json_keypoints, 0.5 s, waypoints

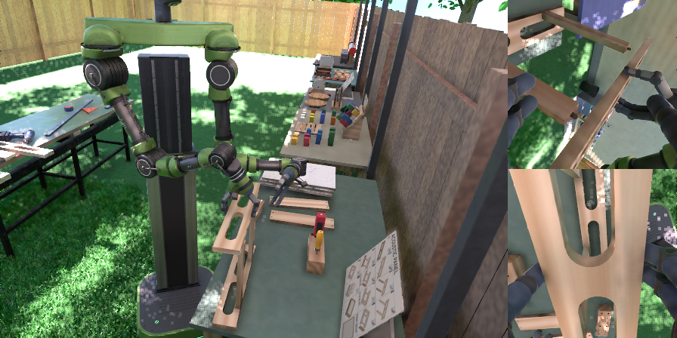R 470 214 1148, -2 0 -100, -44 -90 1, 83, tips 0 -50 145, 12 50 147, -12 50 147. L 376 394 1140, 59 -69 -43, 45 -16 88, 104, tips 0 61 145, 12 -60 146, -12 -60 146. Base. Camera 1470 -70 1867, -84 28 -46, 28 96 6
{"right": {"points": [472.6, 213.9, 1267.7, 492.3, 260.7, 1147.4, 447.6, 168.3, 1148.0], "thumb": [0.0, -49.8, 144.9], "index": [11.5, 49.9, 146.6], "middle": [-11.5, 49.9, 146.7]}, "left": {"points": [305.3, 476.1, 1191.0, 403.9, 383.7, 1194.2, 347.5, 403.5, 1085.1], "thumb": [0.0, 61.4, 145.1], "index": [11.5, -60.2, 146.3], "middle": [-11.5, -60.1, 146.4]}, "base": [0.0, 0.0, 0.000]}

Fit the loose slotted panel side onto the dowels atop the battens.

{"right": {"points": [476.8, 212.8, 1258.7, 489.9, 252.1, 1138.0, 451.9, 173.6, 1139.8], "thumb": [0.0, -20.7, 141.0], "index": [11.5, 24.8, 144.6], "middle": [-11.5, 25.1, 144.7]}, "left": {"points": [306.0, 475.1, 1191.1, 404.6, 382.7, 1194.3, 348.2, 402.5, 1085.2], "thumb": [0.0, 61.6, 145.0], "index": [11.5, -59.9, 146.3], "middle": [-11.5, -59.8, 146.4]}}
